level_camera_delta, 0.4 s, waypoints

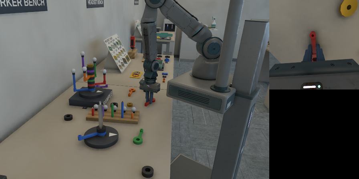R 101 550 1179, 0 100 0, -87 0 49, 11. Base. Camera 563, 1 37 93, 100 -3 0

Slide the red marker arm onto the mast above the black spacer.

R498486496500496500489 B500500500
